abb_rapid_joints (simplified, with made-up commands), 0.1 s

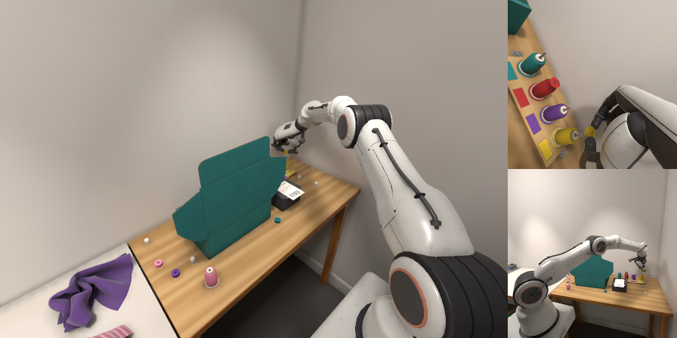R joints 37 64 45 -133 -45 102, 797 -470 120, 14 -35 -92, 92 38 -1, 8, tips 25 45 155, 25 86 156, 9 64 89, -15 61 80, -32 60 72. Torso joints 562. Base. Camera 97 321 675, 66 -54 -53, -64 -77 -1
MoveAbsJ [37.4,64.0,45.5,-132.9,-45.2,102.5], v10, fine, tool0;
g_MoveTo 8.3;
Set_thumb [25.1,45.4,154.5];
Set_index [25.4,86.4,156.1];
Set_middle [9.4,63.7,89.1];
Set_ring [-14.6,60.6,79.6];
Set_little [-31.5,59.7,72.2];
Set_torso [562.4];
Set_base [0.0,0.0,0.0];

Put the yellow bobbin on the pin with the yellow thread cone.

MoveAbsJ [37.4,64.2,46.2,-131.9,-43.9,100.7], v50, fine, tool0;
g_MoveTo 0.0;
Set_thumb [25.5,50.3,152.4];
Set_index [26.0,81.6,154.2];
Set_middle [9.3,63.1,89.7];
Set_ring [-14.5,60.8,79.7];
Set_little [-30.8,59.3,72.6];
Set_base [0.0,0.1,0.0];
